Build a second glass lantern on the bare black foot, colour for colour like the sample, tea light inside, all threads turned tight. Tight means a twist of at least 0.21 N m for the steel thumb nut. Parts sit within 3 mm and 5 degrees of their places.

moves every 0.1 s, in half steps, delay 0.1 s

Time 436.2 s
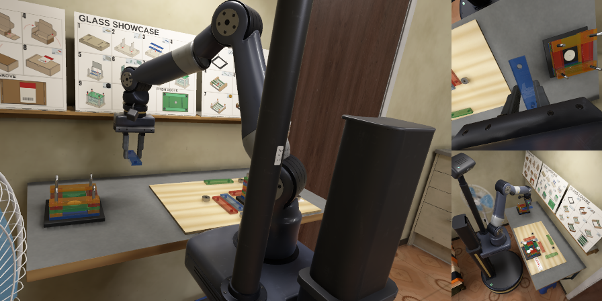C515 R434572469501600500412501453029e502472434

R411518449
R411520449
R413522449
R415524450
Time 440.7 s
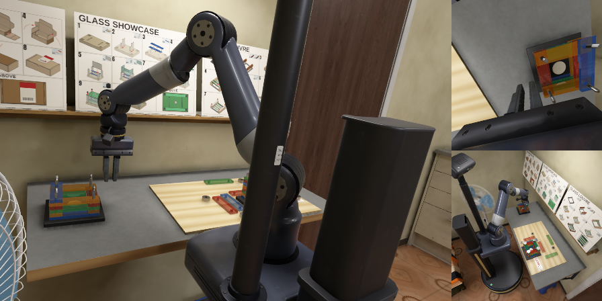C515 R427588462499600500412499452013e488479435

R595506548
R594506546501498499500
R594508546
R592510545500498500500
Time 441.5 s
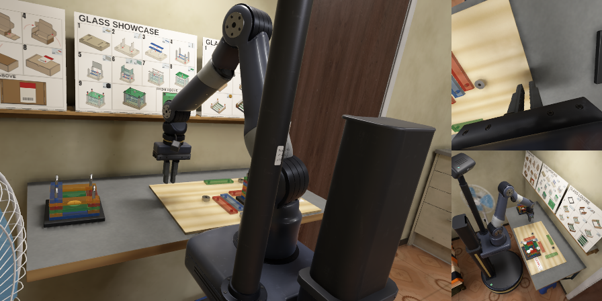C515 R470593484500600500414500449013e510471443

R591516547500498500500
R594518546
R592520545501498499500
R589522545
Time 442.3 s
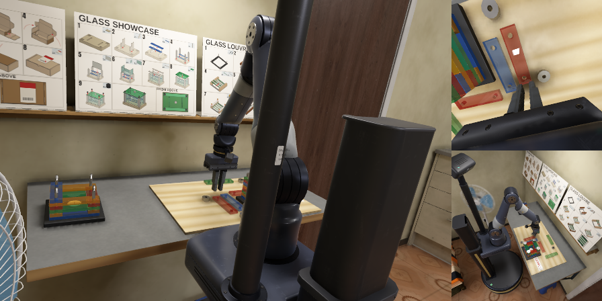C515 R509603503499600500415499447013e524474457

R543518521
R520508511
hold
hold
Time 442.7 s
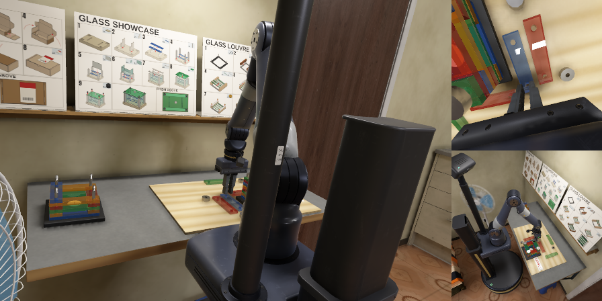C515 R515605505499600500415499447013e526475460

hold
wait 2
R499500499
hold
hold
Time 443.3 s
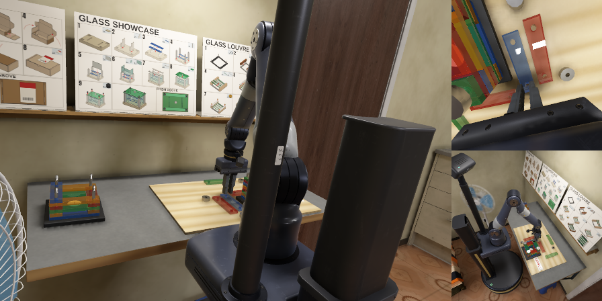C515 R514605505500600500415500447013e525475460

hold
R501502499
R500506497
R500508497
R500510497
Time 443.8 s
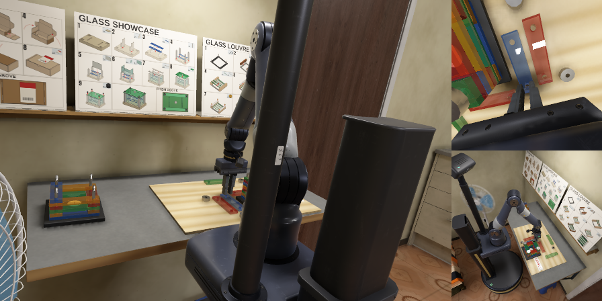C515 R514606505500600500415500447013e525476461

R501510499
R501510499
hold
R501500499
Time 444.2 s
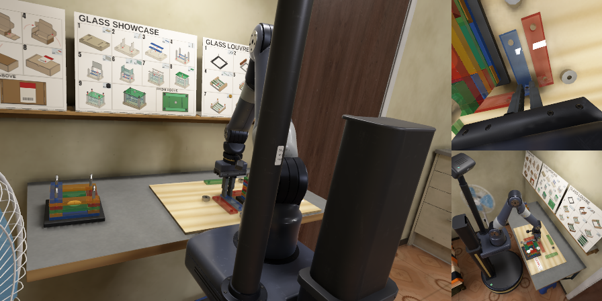C515 R514608505500600500415500447013e525476462

hold
hold
R500500500
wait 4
R501502499
hold
hold
hold
R499502501
R496502504
R493502510
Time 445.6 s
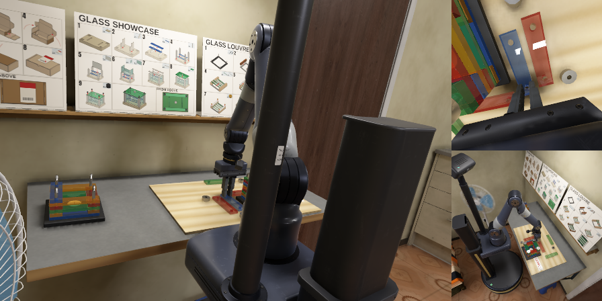C515 R514608505500600500415500447013e525477462

R491502513
R491502513
R489502512
R491502513
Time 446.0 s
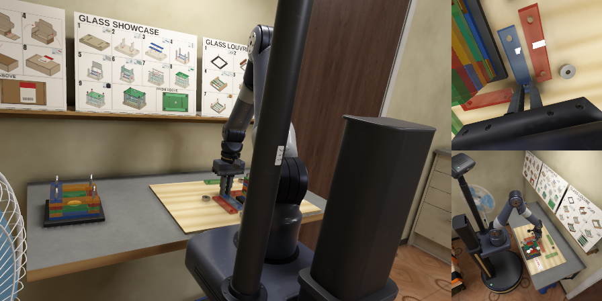C515 R512608508500600500415500447013e524478464

R491502513
R491502513
R489502512
R490502510
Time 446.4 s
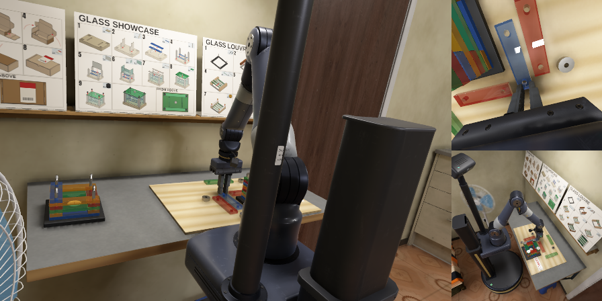C515 R510608511500600500415500447013e523479465

R490502510
R492502512
R492502512
R492502512
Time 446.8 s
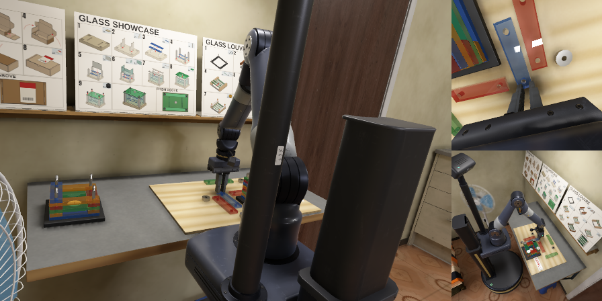C515 R508608513500600500415500447013e522480466

R492502512
R493502510
R496502504
hold
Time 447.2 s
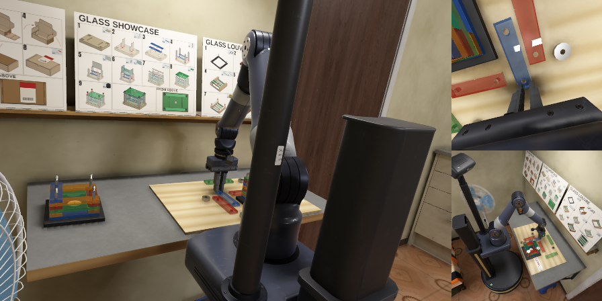C515 R506608515500600500415500447013e521481467

hold
R500482500
R503464497500500500526
R511456485
R519466477500498500500
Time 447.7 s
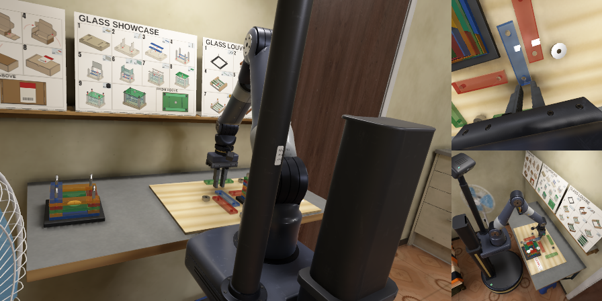C515 R507603515500600500415500447023e522479465

R519494477
R515518484
R508518491
R503506497
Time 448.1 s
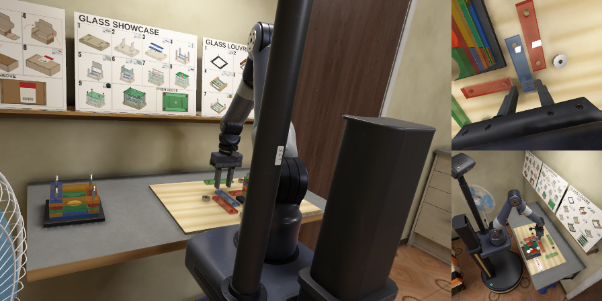C515 R510603511500600500416500446039e524476461

hold
hold
R501510499
R500522497503500500500
R500528497
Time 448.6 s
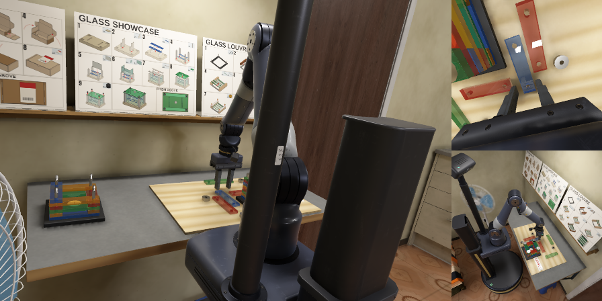C515 R510605510500600500416500446039e523477463

R501524499500500500500
R501518501
R501508501
R501502499
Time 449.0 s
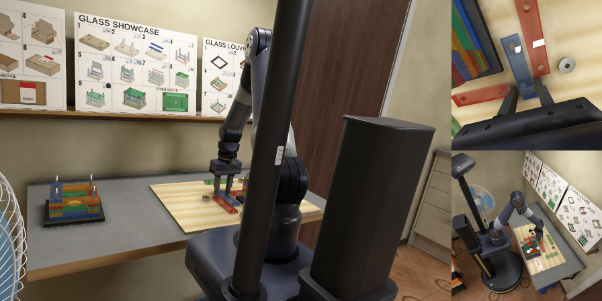C515 R510609510500600500416500446039e522479466

hold
hold
R500500500500500500480
hold
hold
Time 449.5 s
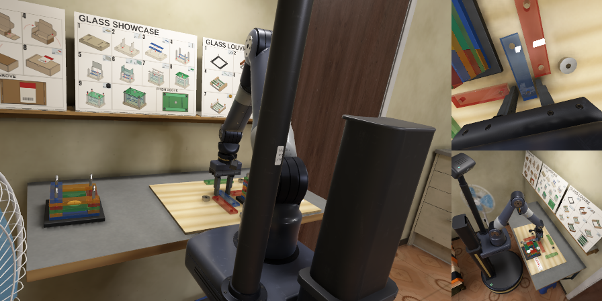C515 R510610510500600500416500446034e522479466

hold
hold
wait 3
R500480497
R498464496
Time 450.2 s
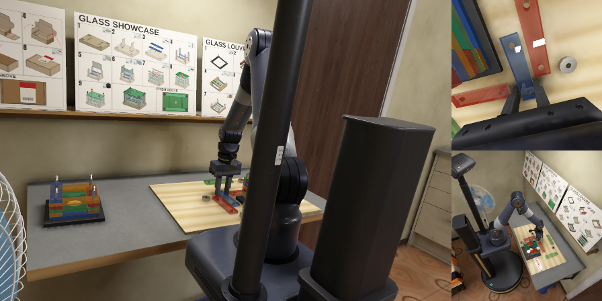C515 R510608510500600500416500446029e522479465

R481458488
R458462477
R432466467
R417468460499502501500
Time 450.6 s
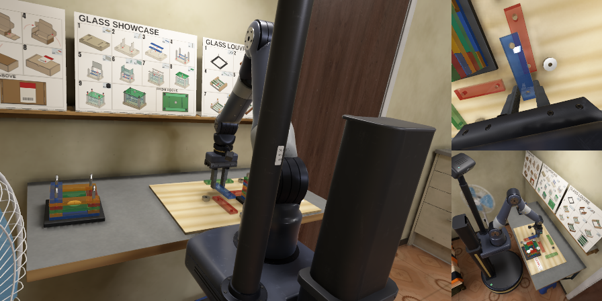C515 R501600506500600501416501446029e520474457

R409470456
R411474458499502501500
R407476456
R409476456500502500500
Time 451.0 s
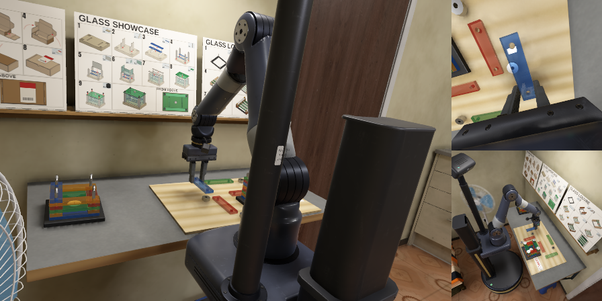C515 R481594497501600500415501448029e513473450

R409476456501504501500
R409478456
R407480456499502501500
R407480456
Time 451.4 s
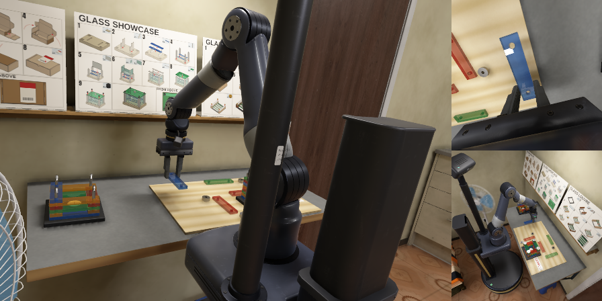C515 R463590489501600501414501449029e508473445

R409482456499502501500
R409482456
R408482455499502501500
R409484456499504501500
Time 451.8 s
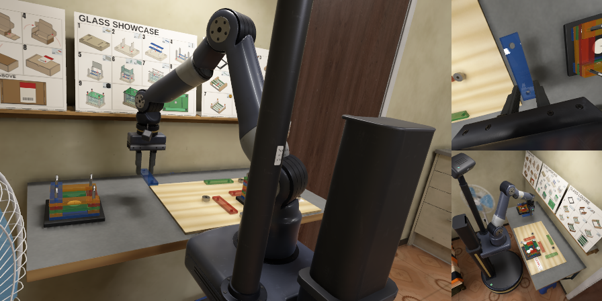C515 R442586479501600501413501451029e499475442

R411486458
R409486456
R411490458499502501500
R417496460
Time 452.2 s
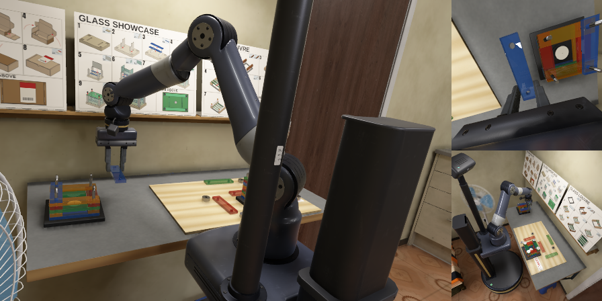C515 R422584470501600500412501452029e488480439

R437504468
R461508480
R483504492
hold
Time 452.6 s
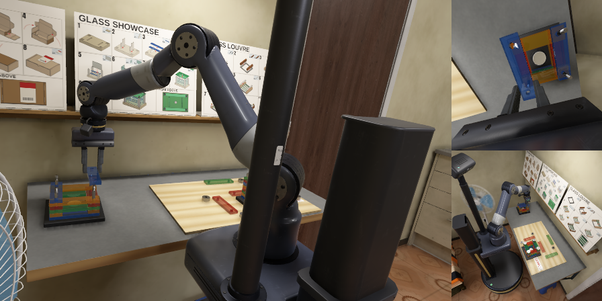C515 R409585464500600500412500453029e479486437

hold
hold
R503498500500502500500
R503500500
R503504500
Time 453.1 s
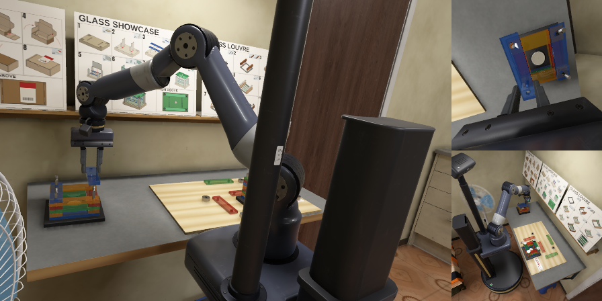C515 R409585464500600500411500454029e479487437

R503508500
R503510500
R503514500
R503522500
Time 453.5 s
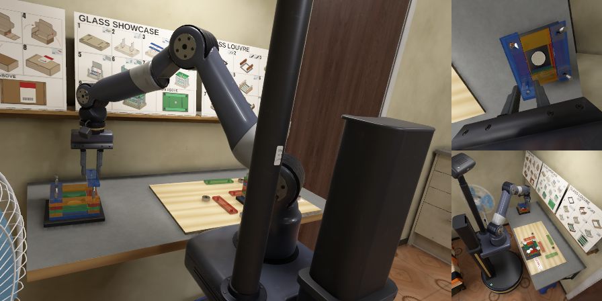C515 R409587464500600500411500454029e478487437

R503530500
R501536501
R503530500
R503518500
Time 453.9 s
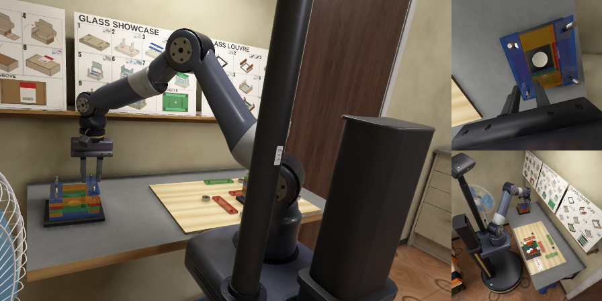C515 R409595464500600500411500454029e475490438

R503508500500500500510
hold
hold
hold
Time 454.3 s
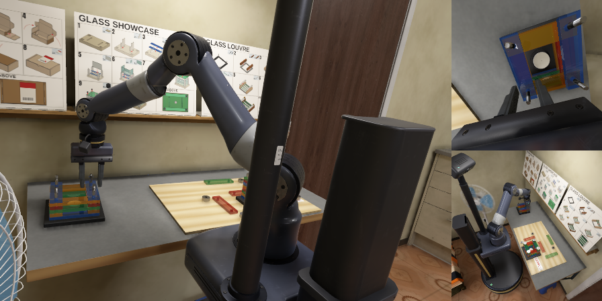C515 R409597464500600500411500454039e475491439

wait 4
R504496498
hold
R503498500
hold
hold
R503480500
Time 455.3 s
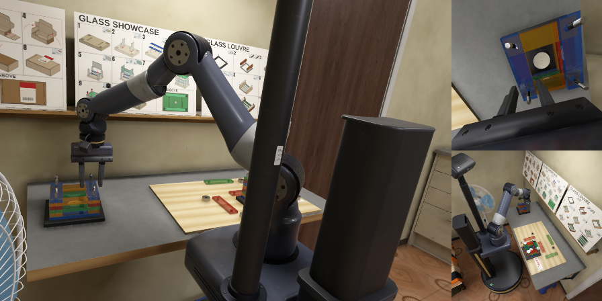C515 R409596464500600500411500454039e475491438

R506460500
R517446502
R534444507501500501505
R563454515
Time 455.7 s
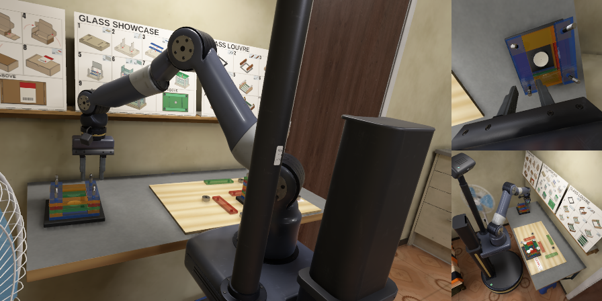C515 R411588465500600500411500454041e481485437

R587470521500498500500
R601484524
R601494524500498500500
R601502524
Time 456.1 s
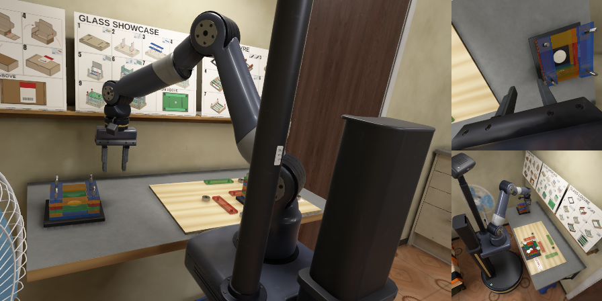C515 R430582469499600500412500453044e495475437

R600508525
R600510525499498499500
R601514524500496497500
R601516524
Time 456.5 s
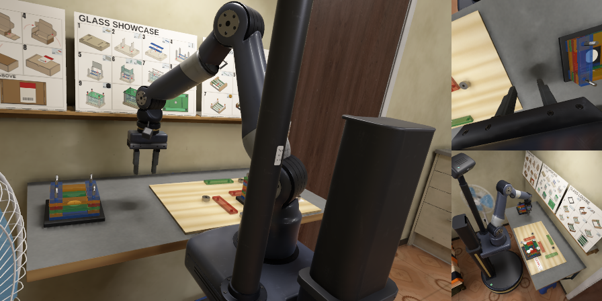C515 R452584474499600500413499451044e507470437

R601518524
R598520524500498500500
R597522525
R599524526501498499500
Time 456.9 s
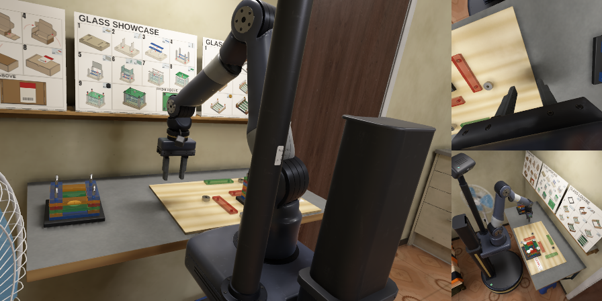C515 R474589479499600500413499450044e516468438

R597526525
R598530524501498499500
R596532524
R593534524501498499500
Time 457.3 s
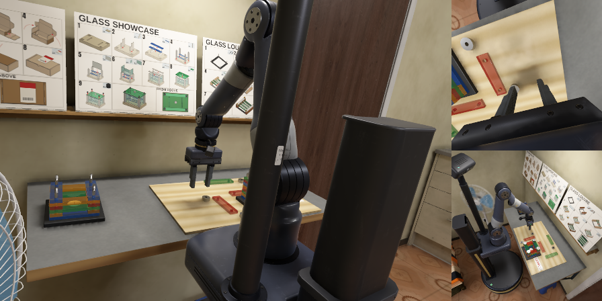C515 R495595484499600500414499449044e522468442

R587534521
R567528516
R544522511
R523512505
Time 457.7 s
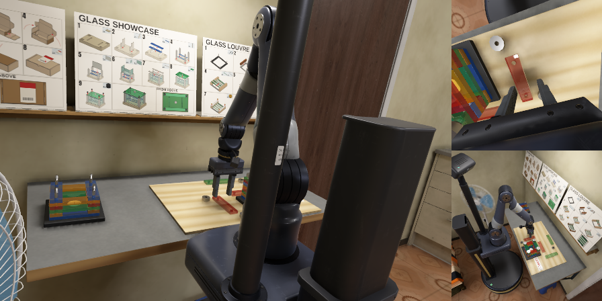C515 R510601488499600500415499448044e525469447

hold
hold
hold
hold
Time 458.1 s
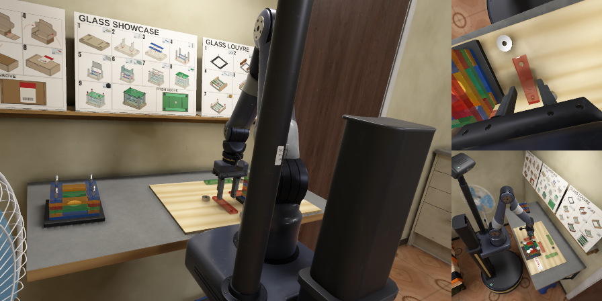C515 R513602488500600500415500448044e526470449

hold
R499500501
hold
hold
R500500500500498500500
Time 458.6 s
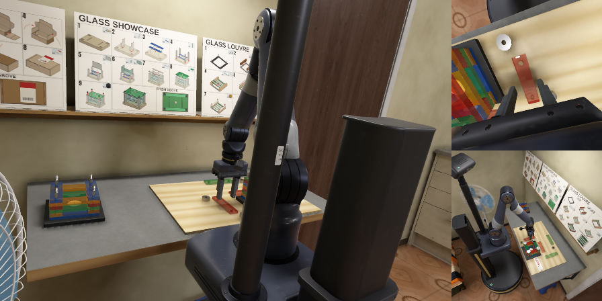C515 R513602489500600500415500448044e526470449

hold
R501502499
R501512499
R500524500
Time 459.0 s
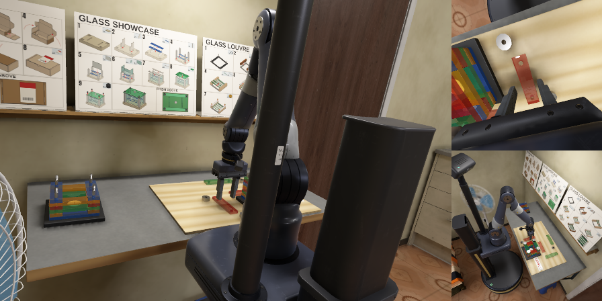C515 R513604489500600500415500447044e525470450

R500528500
R501526499
R500516500
R500508500
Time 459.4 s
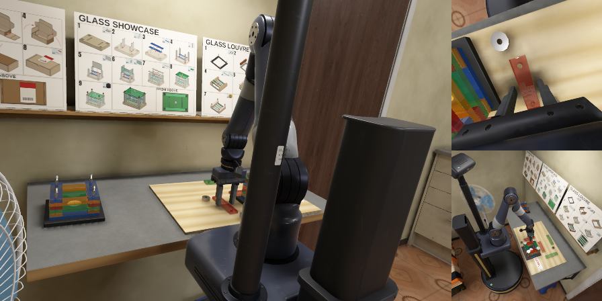C515 R513609489500600500415500447044e523473455

hold
hold
R500500500500500500475
hold
hold
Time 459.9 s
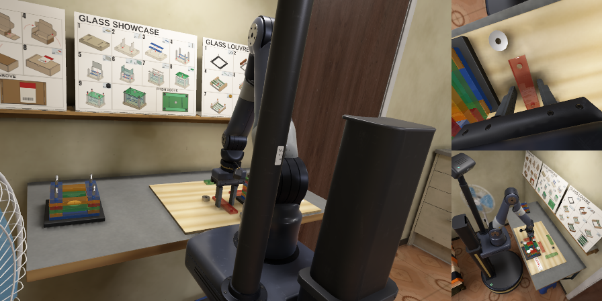C515 R513610489500600500415500447040e523473456

hold
hold
hold
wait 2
R501480499
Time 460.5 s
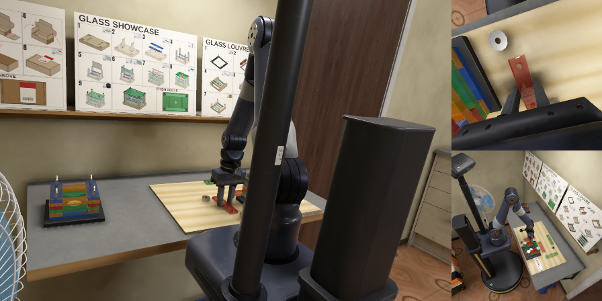C515 R513610489500600500415500447029e523473456

R497462497
R477454492500494500500
R451454487500486500500
R427456481500476500500
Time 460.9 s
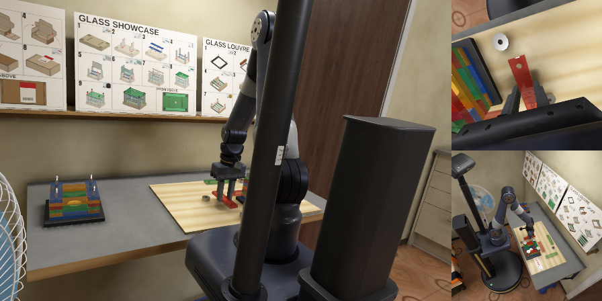C515 R511603488500600500416500446029e524470449

R412460477499468501500
R404462476499462501500
R404466476499462501500
R403468475499462501500
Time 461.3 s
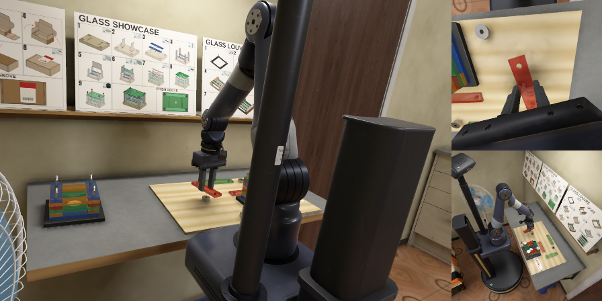C515 R493594484500600500430501429029e520468441

R406472475500462500500
R406474475500462500500
R404474476499464501500
R404476476499464501500
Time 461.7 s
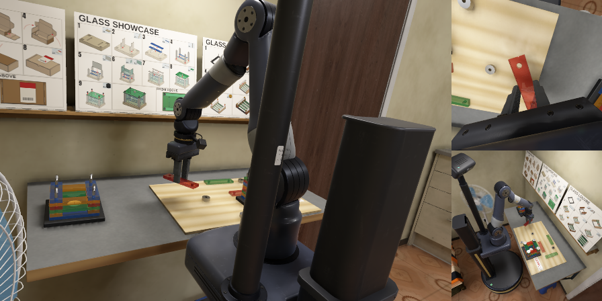C515 R469587478501600500456501410029e512469437

R407478476499462501500
R406480478500462503500
R406482478501462501500
R407484476500464500500
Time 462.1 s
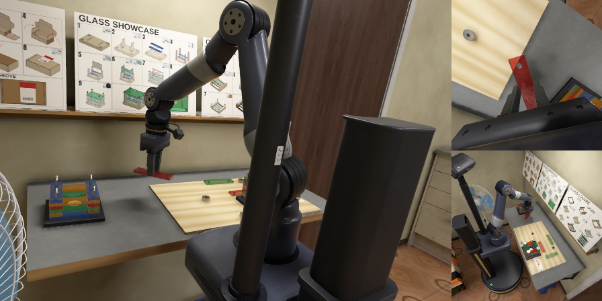C515 R448583473500600500484500401029e502472436

R407486476499464501500
R407490476499464501500
R410494476500464500500
R407496476501462501500
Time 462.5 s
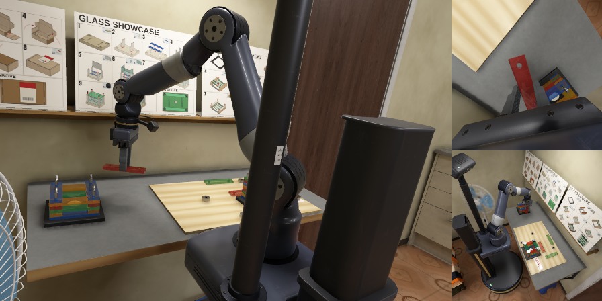C515 R429581469500600500508500400029e493477437

R409500478500464503500
R412508477499464501500
R416514479500466500500
R436516484501478501500
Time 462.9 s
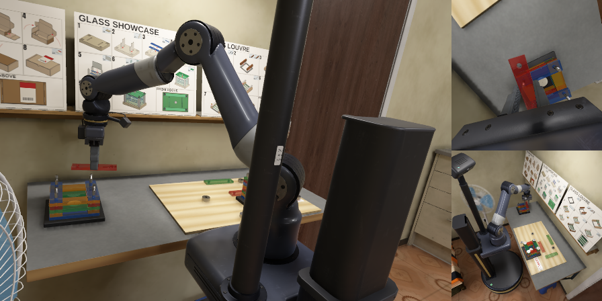C515 R406582463501600500539500408029e476489436

R456514489500488503500
R479506494
hold
hold
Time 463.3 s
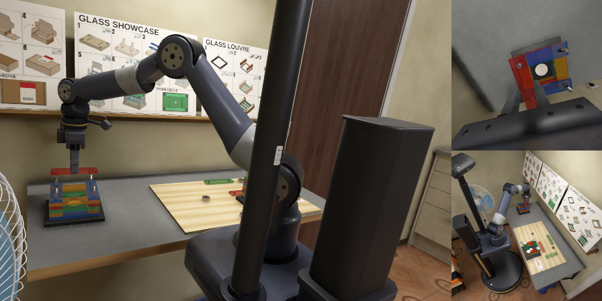C515 R397585461500600500547500412029e472493436

R503498500
hold
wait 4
R503500500
R503506500
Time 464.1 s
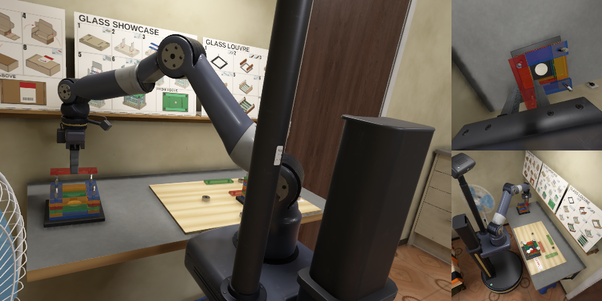C515 R397585461500600500546500411029e472493436

R503510500
R503512500
R503522500
R503532500
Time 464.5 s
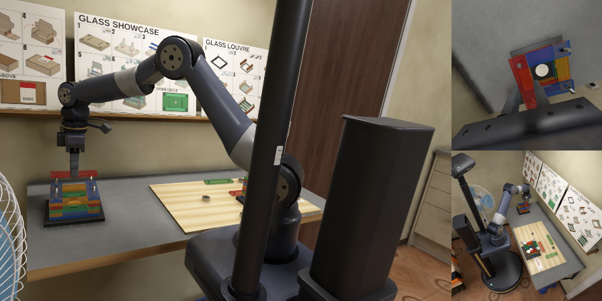C515 R397589462500600500546500411029e471494437

R503528500
R503518500500500500510
hold
R501500499
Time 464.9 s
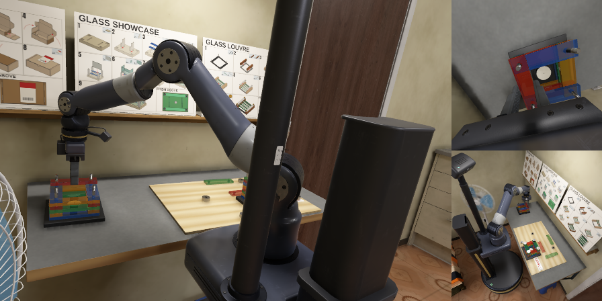C515 R397593462500600500546500411034e470496437

hold
hold
R503498500
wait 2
R504480501
R510462504
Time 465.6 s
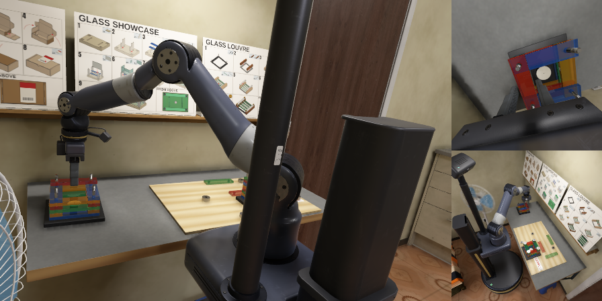C515 R397594461500600500546500411039e469496437

R532454513
R559456525500500500505
R580462534499498499500
R592474539
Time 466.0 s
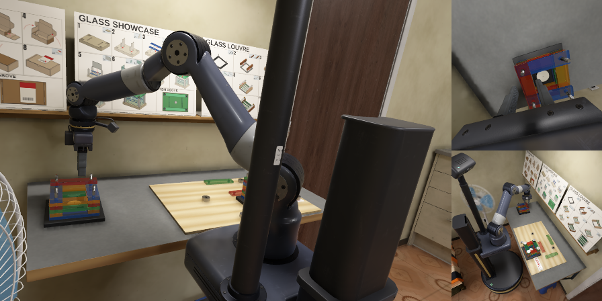C515 R404585464500600500546500411040e476489437

R596484543499500499500
R598490545497500497500
R596494543497500497500
R598496542497500497500
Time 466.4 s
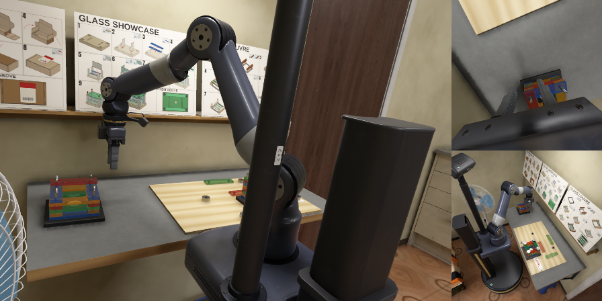C515 R427581475501600498547498412044e492478441

R596498543
R596502543499500499500
R598504542497500497500
R598506542
